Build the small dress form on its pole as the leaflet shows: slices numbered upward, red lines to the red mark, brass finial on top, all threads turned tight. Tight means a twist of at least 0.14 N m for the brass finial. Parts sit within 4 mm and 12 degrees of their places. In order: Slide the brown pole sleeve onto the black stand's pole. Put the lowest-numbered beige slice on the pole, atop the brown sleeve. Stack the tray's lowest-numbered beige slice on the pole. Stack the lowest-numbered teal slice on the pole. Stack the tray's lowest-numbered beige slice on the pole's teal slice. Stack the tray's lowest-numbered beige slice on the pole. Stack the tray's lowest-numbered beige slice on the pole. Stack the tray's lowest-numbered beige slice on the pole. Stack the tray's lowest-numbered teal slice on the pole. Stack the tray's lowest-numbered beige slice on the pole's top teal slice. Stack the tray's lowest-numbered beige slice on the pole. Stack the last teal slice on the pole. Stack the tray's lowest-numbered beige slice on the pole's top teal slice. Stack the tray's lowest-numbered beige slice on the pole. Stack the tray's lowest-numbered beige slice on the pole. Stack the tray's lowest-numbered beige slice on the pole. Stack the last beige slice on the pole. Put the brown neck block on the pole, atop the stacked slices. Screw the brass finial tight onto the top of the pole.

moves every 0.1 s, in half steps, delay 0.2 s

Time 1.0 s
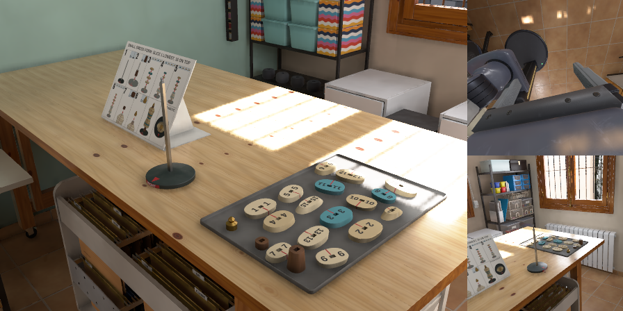C525 R339597439499600500577501436110e267530483

hold
R500494500
R500480500e500482500
R502464500e500464500
R502454500e500456500
R500452500e500458500
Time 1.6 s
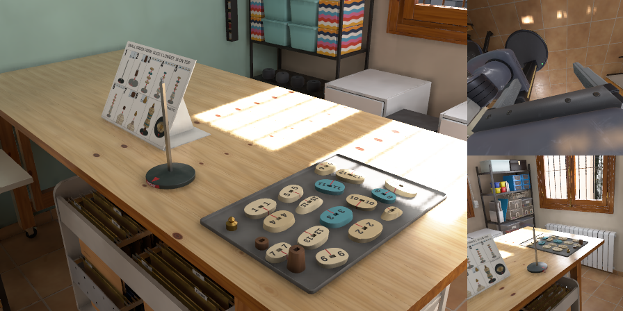C525 R339592439499600500577501436110e267526483

R500454500e500458500
R500462500e500458500
R500472502e500458500
hold
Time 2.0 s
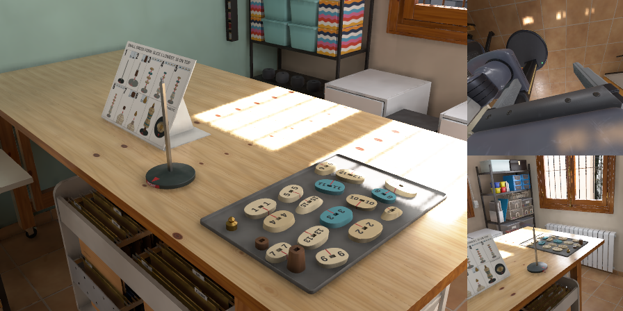C525 R338582439499600500577501436110e267517483

R502498500
hold
hold
R500498500
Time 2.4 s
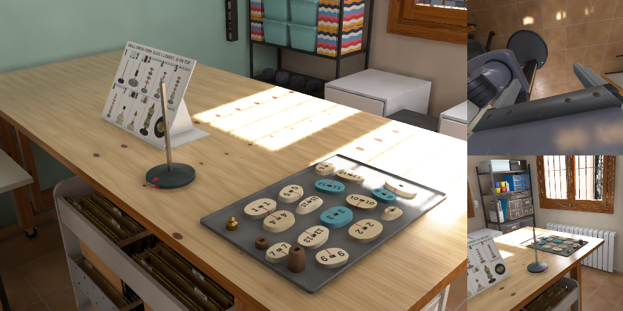C525 R339581439499600500577501436110e267514483

hold
B503496499
B509489497
B516482496
B522475494
B527468492
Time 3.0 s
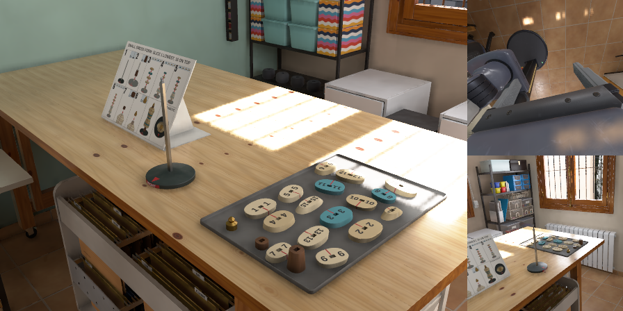C525 R344581439499600500576501435110e273514483

B532463491
B537458489
B540454488
B542451488
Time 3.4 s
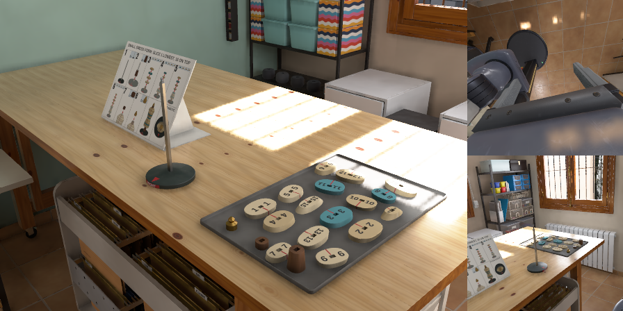C525 R364581437499600500574501433110e294514483

B543449488
B543449487
B543449487
B542451488
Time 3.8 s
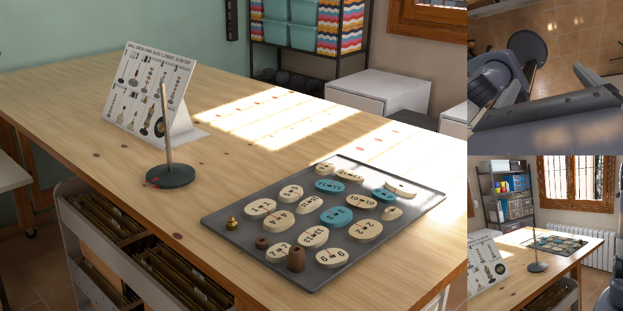C525 R389581434499600500572501431110e324514482

B540454489
B536459490
B532463491
B527469492
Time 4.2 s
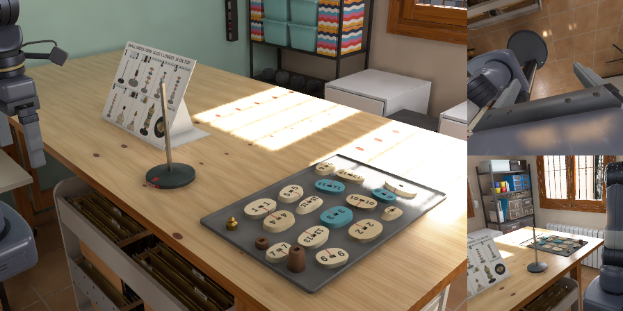C525 R415581430499600500569501428110e351514480

B522474493
B516481495
B509489498
hold
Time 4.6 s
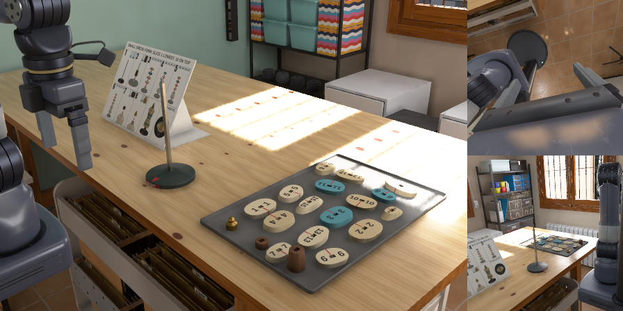C525 R432581426499600500568501426110e367514478

hold
B501499499
B502498499
B503497499
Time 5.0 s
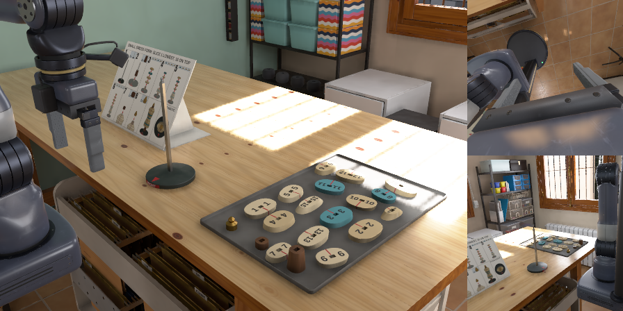C525 R433581426499600500567501426110e368514478

B503497499
B504496499
B504495499
B505494499
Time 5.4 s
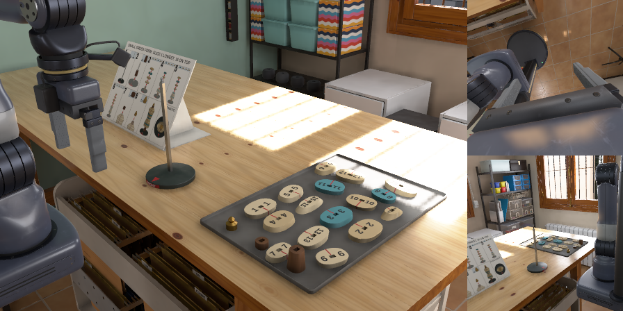C525 R435581426499600500567501426110e370514478

B505494499
B505494498
B506493498
B507493498
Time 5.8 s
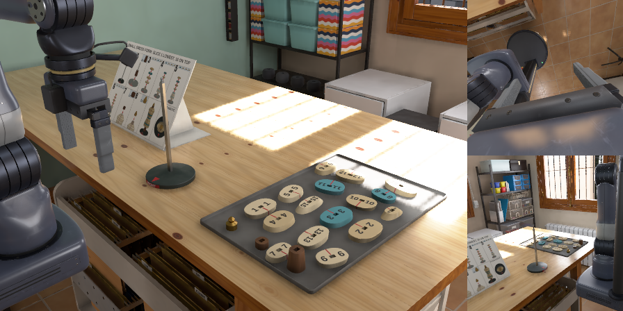C525 R439581425499600500567501426110e374514477

B507492498
B507492498
B507492498
B507492498
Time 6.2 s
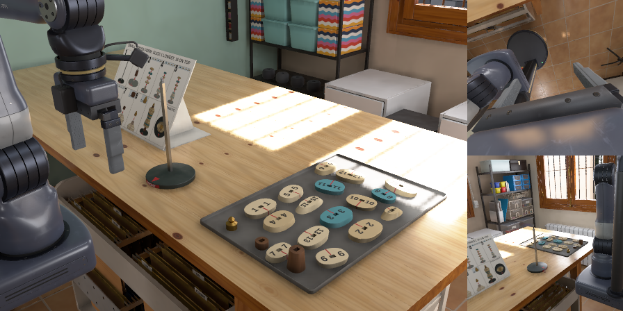C525 R443581424499600500567501425110e378514477

B507492498
B506492498
B506492498
B507493498
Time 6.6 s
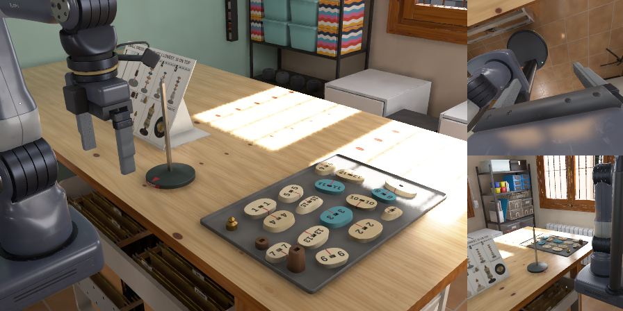C525 R447581423499600500566501425110e383514476

B507493498
B506493499
B505494499
B505494498
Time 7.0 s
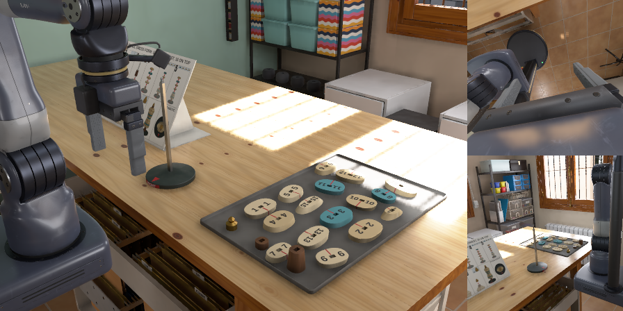C525 R451581422499600500566501425110e387514476

B505495498
B504495499
B503496499
B503497499
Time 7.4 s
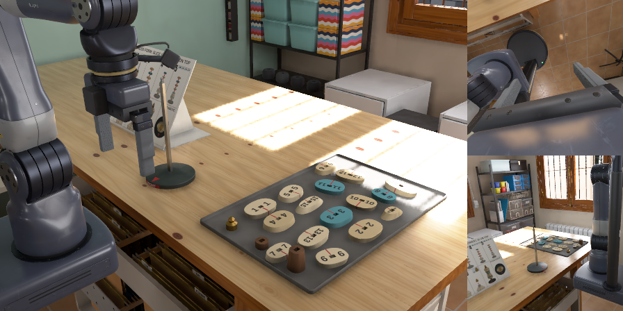C525 R454581421499600500565501424110e390514475

B502498500
B501498500
hold
hold
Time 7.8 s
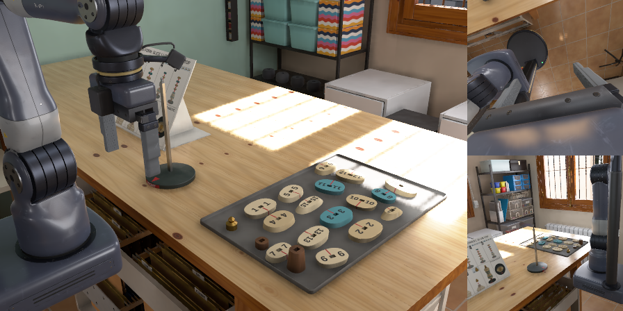C525 R456581421499600500565501424110e392514475

B501500500
hold
B501499500
B501498499
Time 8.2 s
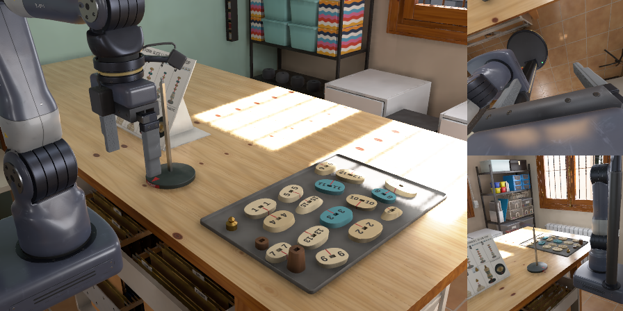C525 R456581421499600501565501424110e392514475

B502498499
B502498500
B502497500
B503497499
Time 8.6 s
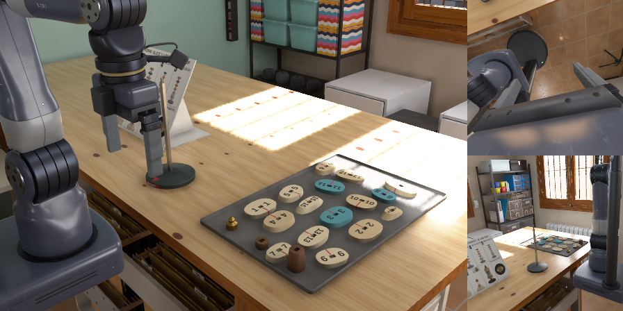C525 R457581421499600501565501424110e393514475

B503497499
B503496499
B503496499
B504496499
